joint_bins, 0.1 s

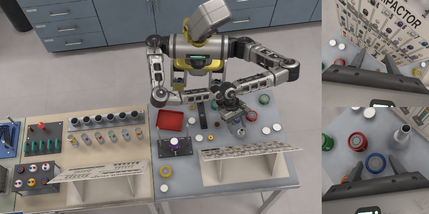R joints 86 -6 -103 102 -123 53 50, 306 213 28, 19 54 -82, 94 -33 0, 74. L joints 121 39 -100 109 85 -98 -80, 473 197 240, 41 29 -86, 57 -82 0, 56. Torso joints 310. Base. Camera 1126 25 1625, -47 -12 -88, -10 99 -8

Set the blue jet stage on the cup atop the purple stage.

128 128 128 128 128 128 128 172 128 128 128 128 128 128 128 129 128 128 128 128
